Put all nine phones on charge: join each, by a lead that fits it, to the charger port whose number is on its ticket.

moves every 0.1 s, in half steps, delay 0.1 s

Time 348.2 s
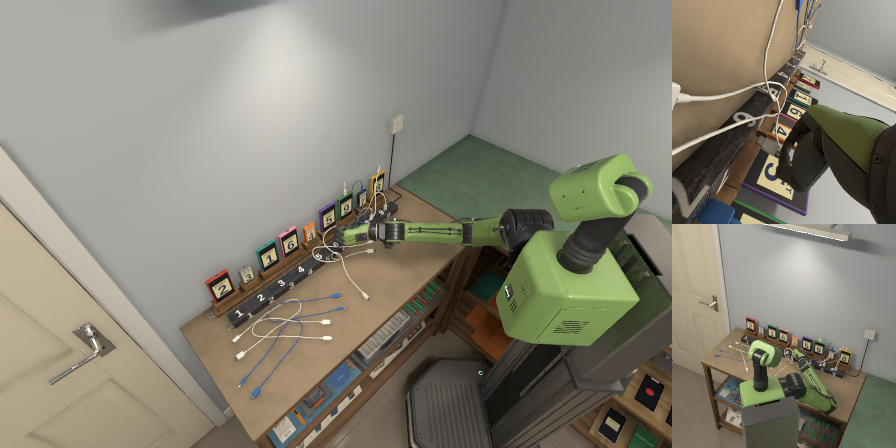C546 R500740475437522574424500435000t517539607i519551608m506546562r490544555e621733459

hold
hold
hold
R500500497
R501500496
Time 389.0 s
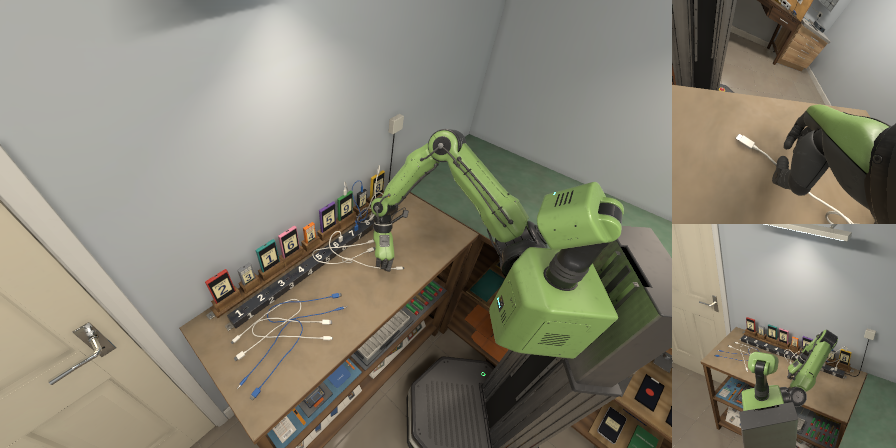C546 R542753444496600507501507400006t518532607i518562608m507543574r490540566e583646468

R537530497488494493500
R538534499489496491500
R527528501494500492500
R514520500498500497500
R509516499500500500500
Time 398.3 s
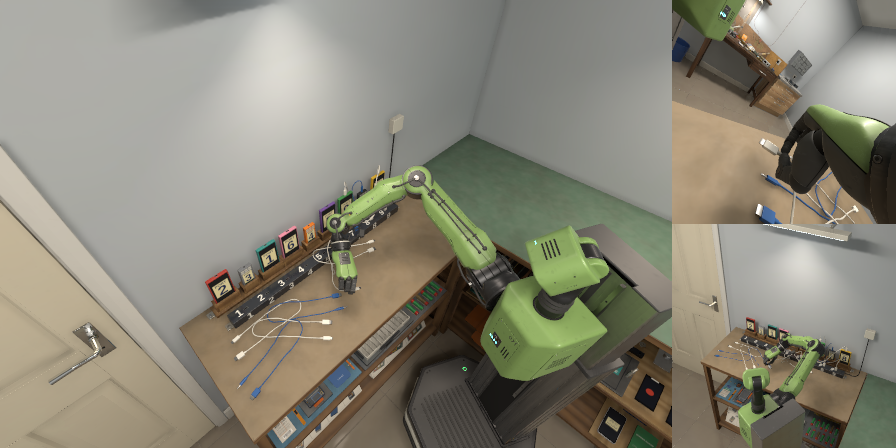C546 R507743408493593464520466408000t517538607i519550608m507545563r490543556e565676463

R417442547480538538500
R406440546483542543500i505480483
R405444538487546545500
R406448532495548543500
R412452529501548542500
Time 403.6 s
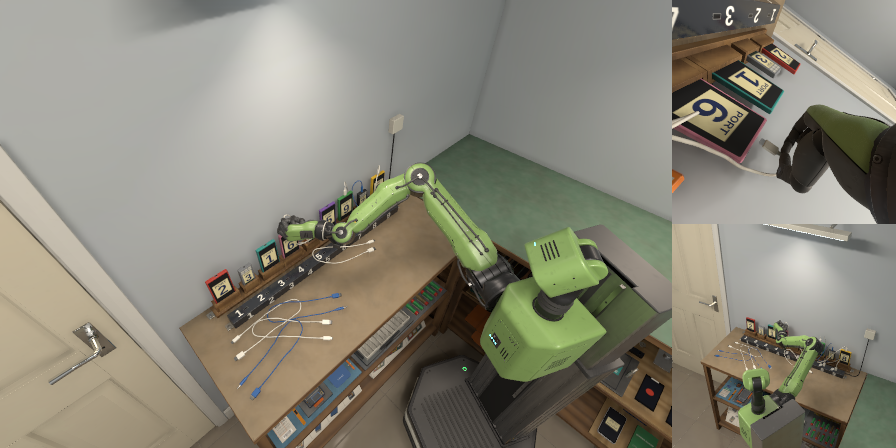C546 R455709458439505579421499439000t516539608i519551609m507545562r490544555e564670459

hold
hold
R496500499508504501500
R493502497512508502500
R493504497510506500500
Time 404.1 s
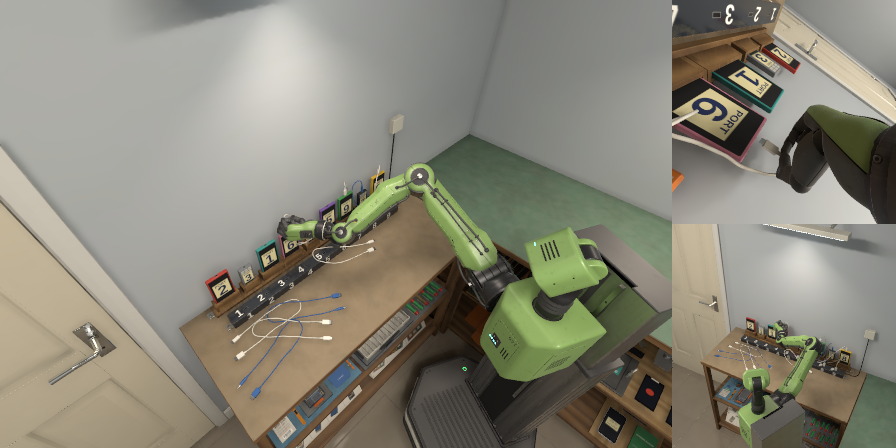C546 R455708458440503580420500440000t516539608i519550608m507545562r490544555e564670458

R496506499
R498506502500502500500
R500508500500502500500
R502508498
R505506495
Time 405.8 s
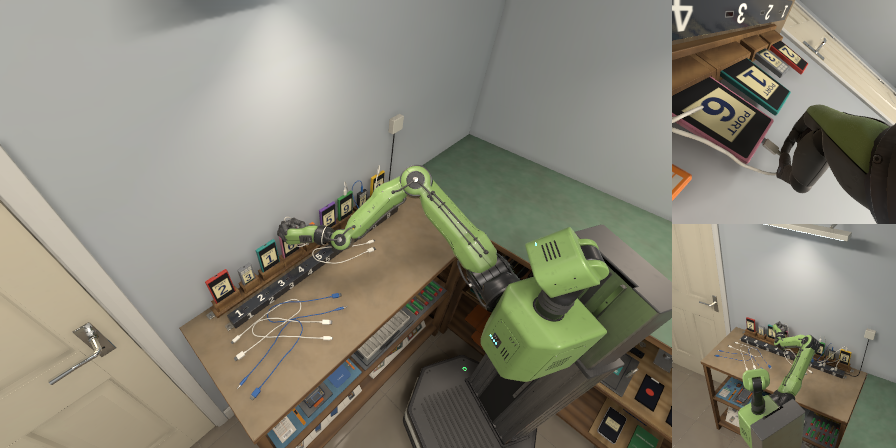C546 R456711458443499582418502443000t516539608i519551609m506545563r490543556e560669455

R501524494
R499528494
R499528496497500496500
R497532496
R496536499497500494500
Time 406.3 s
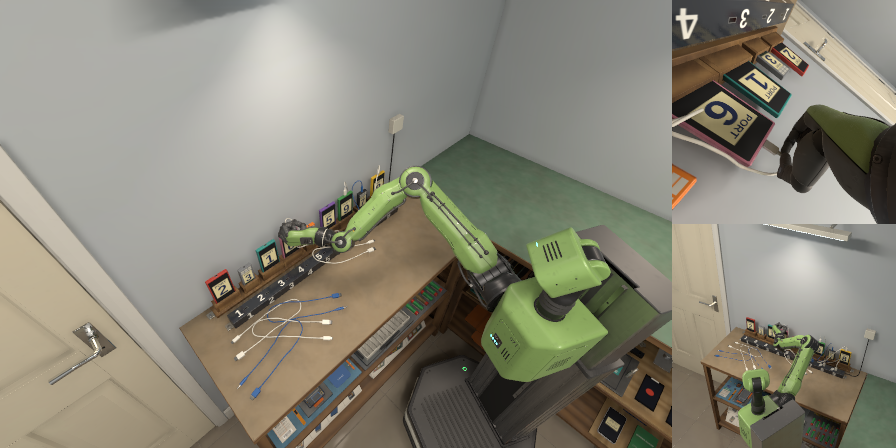C546 R456712457444499583417502444000t515539608i519551609m506545563r490543556e559669454

R496536499
R492506503500500498500
R494504503500498498500t509523483i505479481
hold
hold
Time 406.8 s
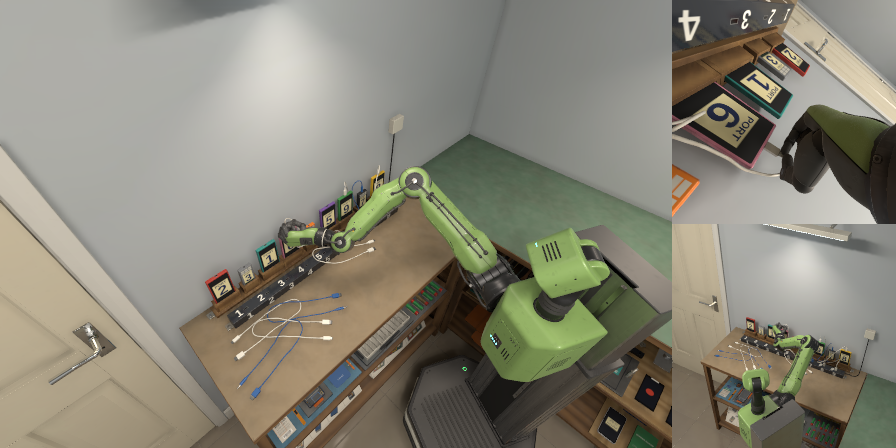C546 R456713458443500582418502443000t512540608i519551609m506545563r490543556e560669455

R499504496
hold
R500506498
R502510498
R500512498500500498500
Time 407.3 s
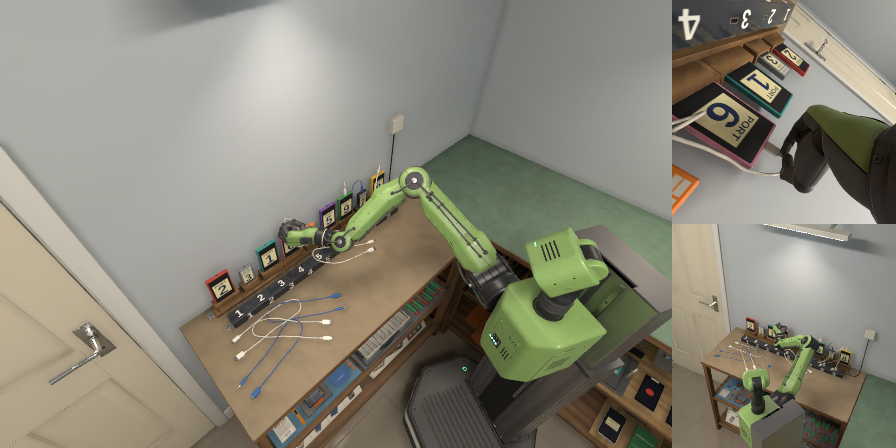C546 R456713457443500582418502443000t512540607i519551609m506545563r490543556e560669455

hold
hold
R498508500
R498504500t509522484i505480483
Rt507514490i503488488m500500502r500499502
Rt506501497i500502496m500499507r500497506
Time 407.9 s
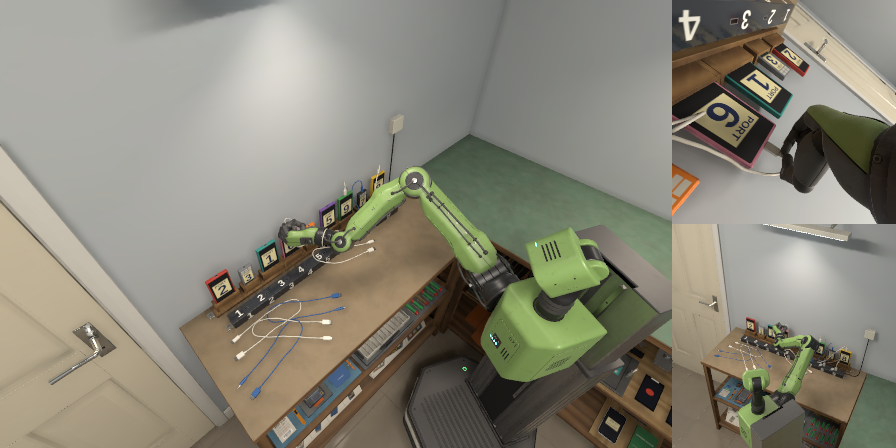C546 R456713457443500582418503443000t512540607i519551609m506545563r490543556e560669455

Rt504491500i498512499m500497508r500499507
Rt504489501i498513500m500499508r500500507
Rt504489502i498511502m500500505r500500505
Rt502496500i500504501m500500502r500499503
R502498498500500500500m500500502
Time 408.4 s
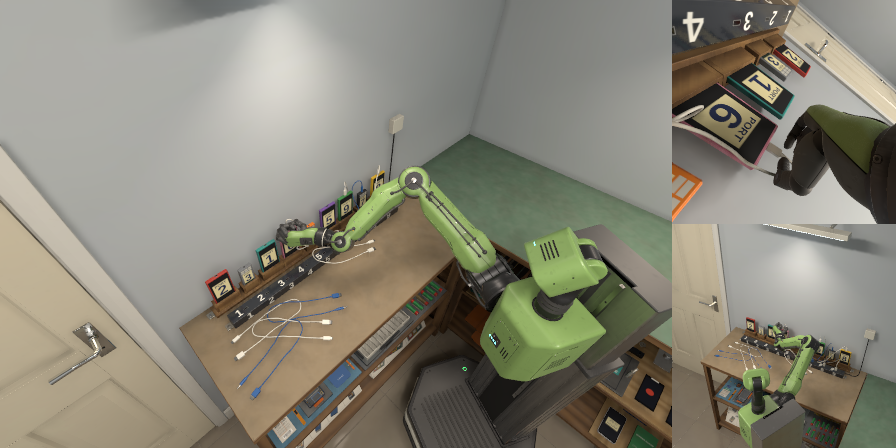C546 R456713457443500582418503443010t517529608i518565608m506543573r490541565e560669455

R502498498t500501499i500499500
R505498493
R514498485
R526494475500498502500
R539490467501498504500
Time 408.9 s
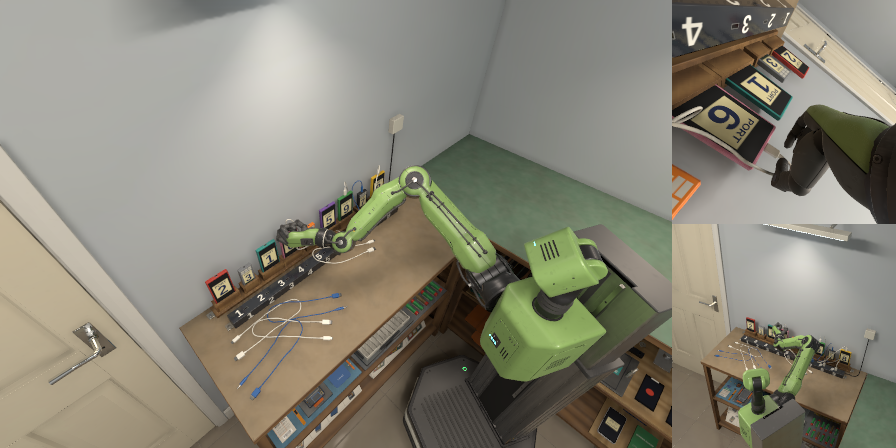C546 R458713455442500582418503442009t518529607i518564608m506543574r490540566e561669456

R552480461501498506500
R558470458501500508500
R558458460504500510500
R551454465504498510500
R531468479
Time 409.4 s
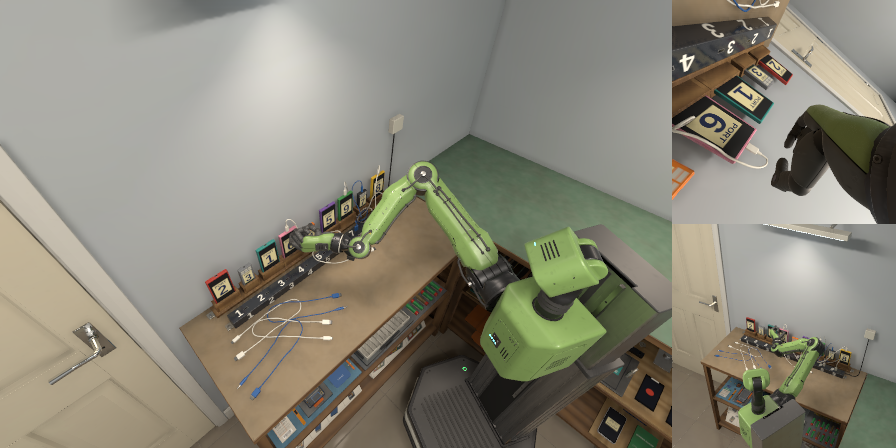C546 R471706445441495581419498441009t518529607i518564608m506543574r490540566e569670462

R511488492
hold
hold
hold
hold
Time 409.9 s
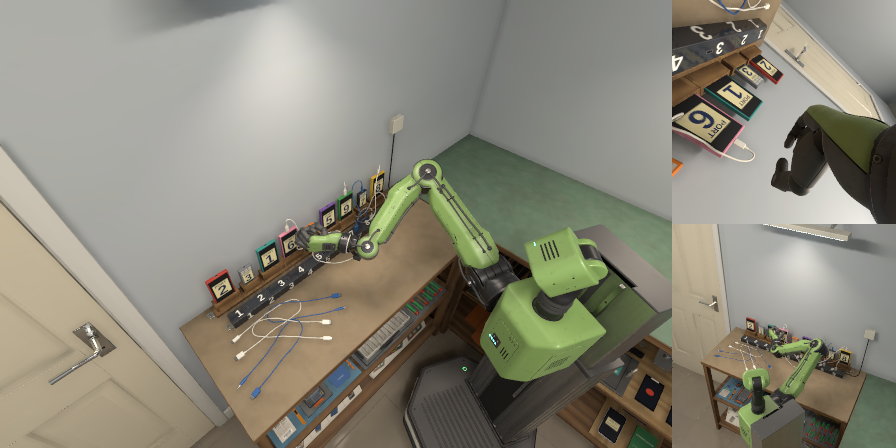C546 R473703444441494580420497441009t518529607i518564608m506543574r490540566e570670463

R500494500e497490496
R500480500e497476496
R500462498e498460498
R502450498e500452498
R502450498e500450498
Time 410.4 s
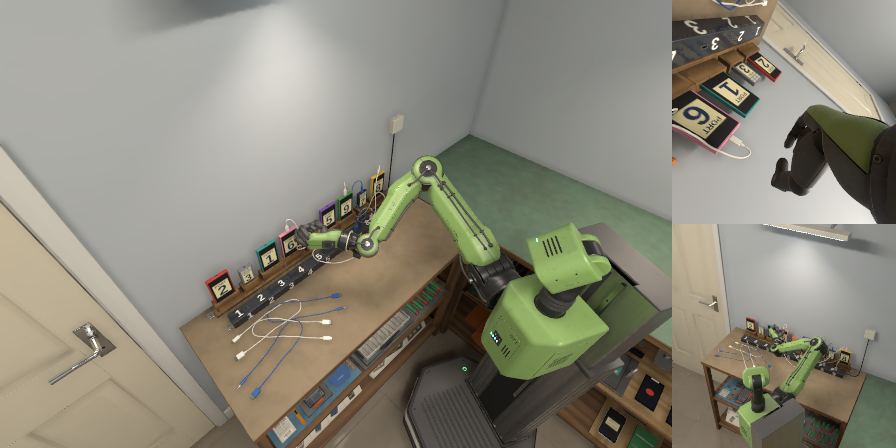C546 R473698444441494580420497441009t518529607i518564608m506543574r490540566e570663463

R500460500e500458498
R500476500
hold
hold
hold
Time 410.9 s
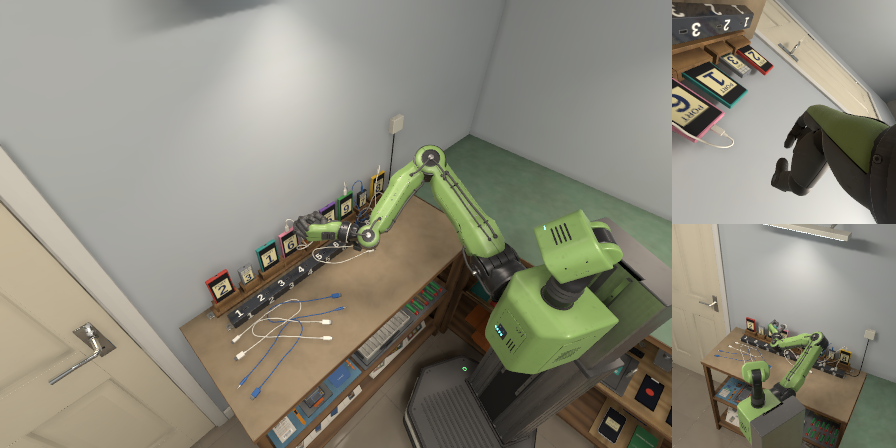C546 R474691444441494580420497441009t518529607i518564608m506543574r490540566e570658463

hold
R501502496i500499500
R513516484495496497500t500501499i501498499
R529532465489490494500t500505498i501494498m500500498r500500498
R537548443484482489500t500501499i500498499m500501500r500500499
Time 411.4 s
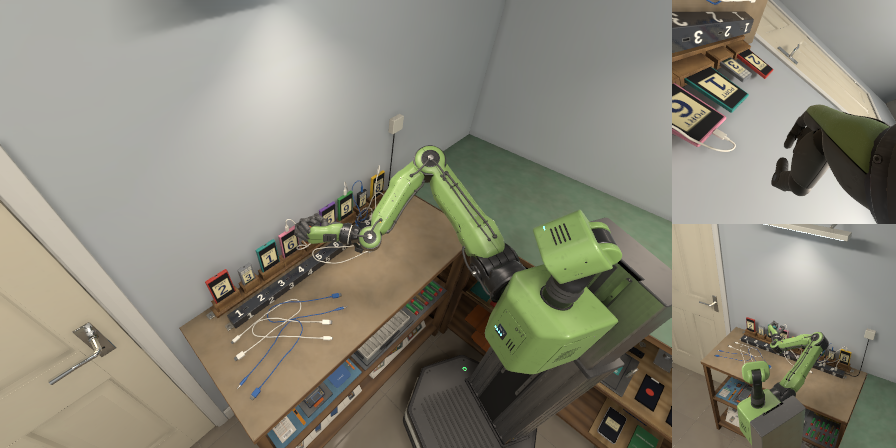C546 R475693441439496579421497439008t518530606i518563608m506543574r490540566e570658463

R536558427481474483500t500505498i500495498m500500498r500500498
R523554431483472483500t500500501i500502501m500500501r500500501
R508538450487476486500m500500501
R500520474494486491500
hold
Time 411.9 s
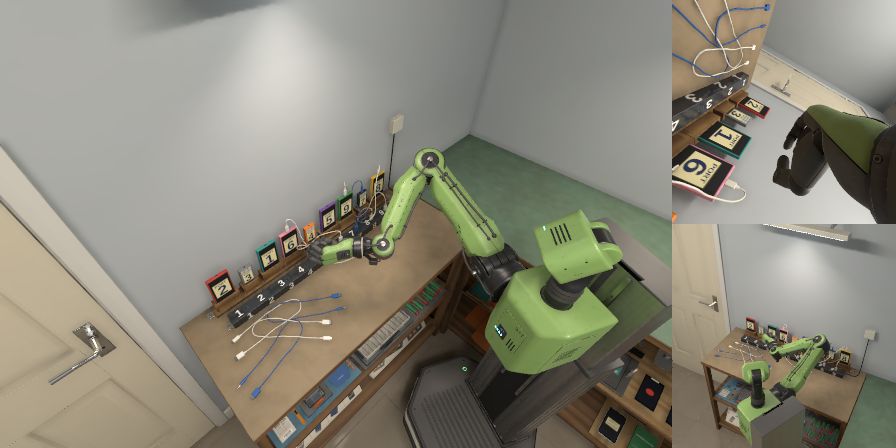C546 R481706426425514565435497424005t518533606i518562608m506543574r490540566e571663466

hold
hold
B500500499
B500500491
B500500476
B500500458
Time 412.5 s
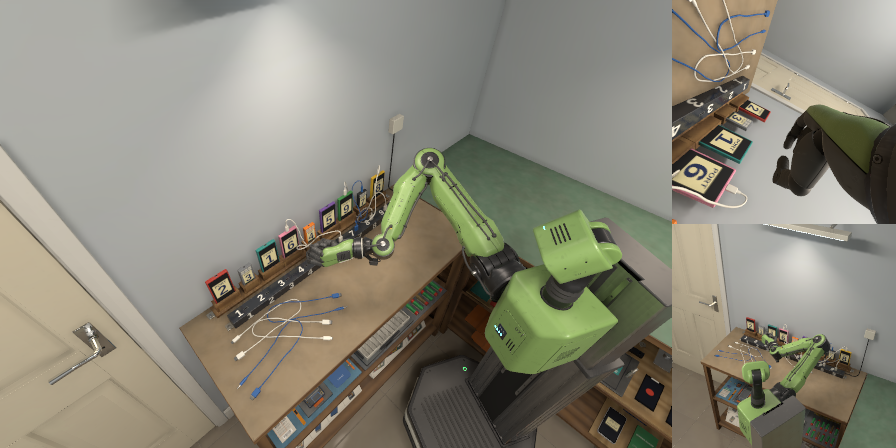C546 R481706427425515565434497425005t518533606i518562608m506543574r490540566e571662466

R503500504 B500500443
B500500433
R502500501 B500500429
B500500431
B500500438
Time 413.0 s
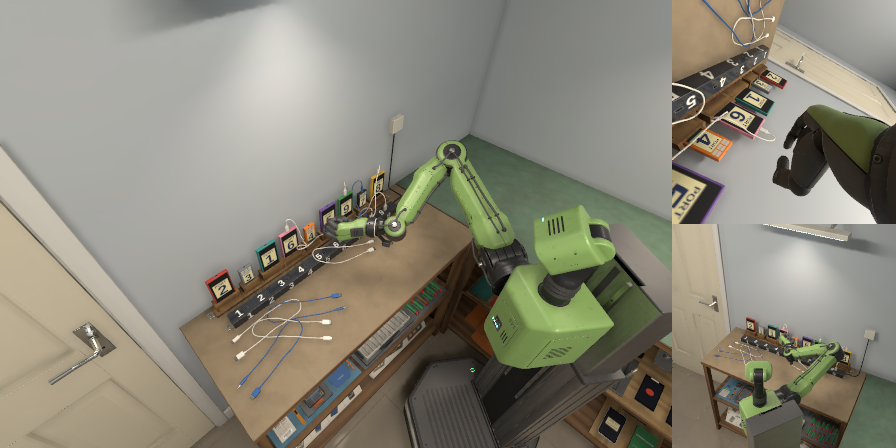C546 R497706457439515578421497439005t518533606i518562608m506543574r490540566e594664478

B500500449
B500500464
B500500482
R496498498
hold
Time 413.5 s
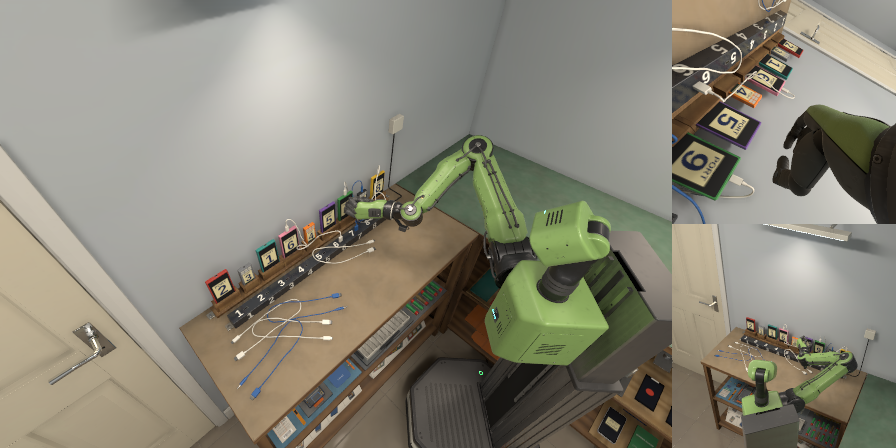C546 R514706478453515587412497452005t518533606i518562608m506543574r490540566e613664483

R498500497500500500500
hold
hold
R500500500
hold
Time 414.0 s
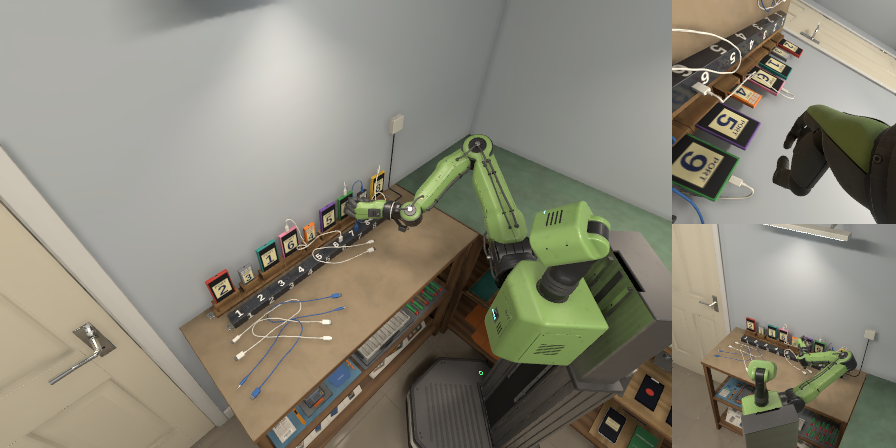C546 R514706477452515587412497452005t518533606i518562608m506543574r490540566e612663482

hold
hold
R491512484495490496500
R479526468488478491500
R469536455482468485500
R465540453477462481500
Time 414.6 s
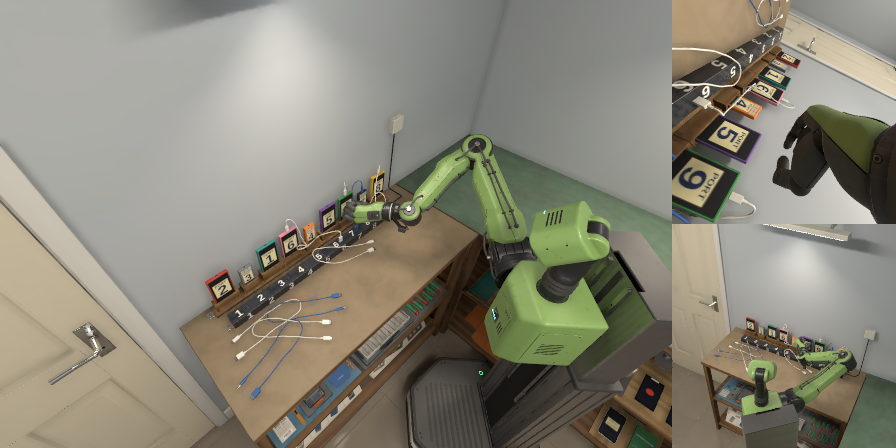C546 R511709473445522581417498444005t518532606i518562608m506543574r490540566e612662482

R466540455476460479500
R473538458478462478500
R480534463477464476500
R488532468477466476500
R494530474478466474500
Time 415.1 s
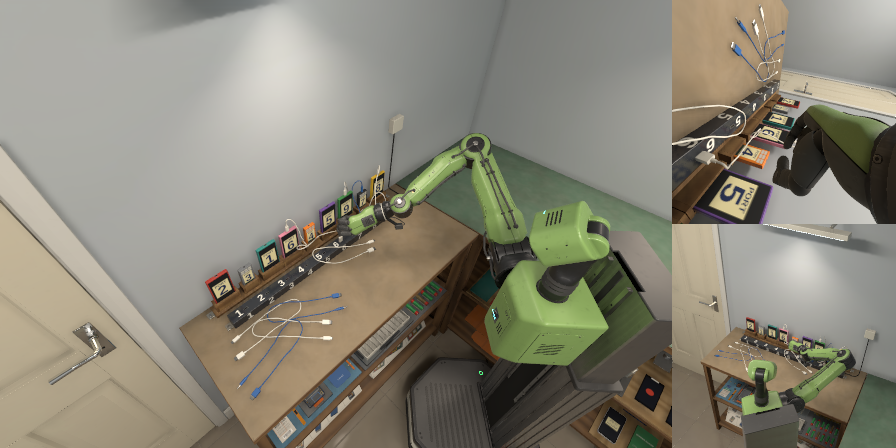C546 R503721460429550550441498419005t518532606i518562608m506543574r490540566e610660481

R501528478479468473500
R508524482479470473500
R516522484480470470500
R524522490481470467500
R530520496481472467500
